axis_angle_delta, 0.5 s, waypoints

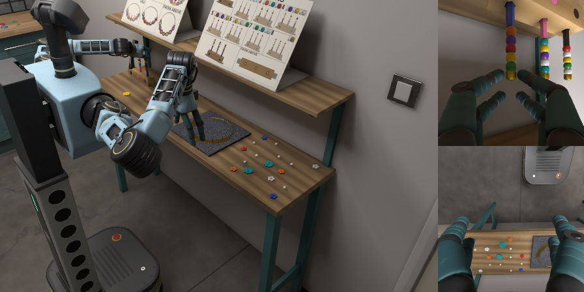R 251 -350 1072, 0 0 -100, 0 100 0, 112, tips 19 -66 131, 19 66 131, -19 66 131, -19 -66 131. L 622 479 973, 78 41 -47, -46 89 0, 17, tips 19 16 131, 19 -17 131, -19 -16 131, -19 16 131. Base. Camera -314 -1143 1706, 54 61 -58, 75 -66 1

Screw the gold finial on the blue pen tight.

right position: 0.0 0.0 0.0; rotation: -0.79 -0.39 0.48 0.4; middle: 0.0 0.0 0.0; ring: 0.0 0.0 0.0
left position: 0.0 -0.1 0.0; rotation: -0.49 -0.85 -0.18 0.5; gripper: 0.0; thumb: 0.0 -0.4 0.0; index: 0.0 0.3 0.0; middle: 0.0 1.1 0.0; ring: 0.0 -1.1 0.0
base: 0.0 0.0 0.0
